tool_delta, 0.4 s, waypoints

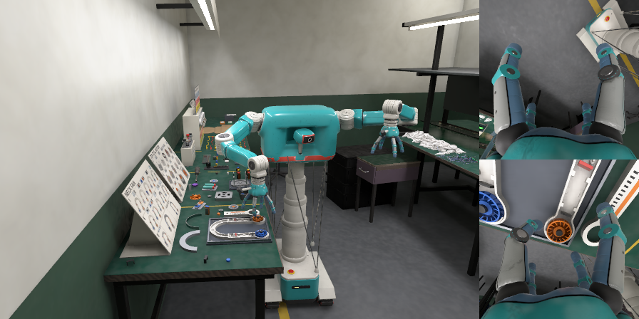R 69 645 1326, 0 100 -1, 39 1 92, 67, tips 0 -41 127, 73 0 123, 0 39 128, -73 0 123. L 710 444 1525, 0 100 0, -100 0 -4, 126, tips 0 73 123, 73 0 123, 0 -73 123, -73 0 123. Base. Camera 1516, -1 30 96, 100 2 0

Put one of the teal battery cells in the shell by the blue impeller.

R500500500500500500559t500468495i500500500m500535496r500500500 L500500500t500500500
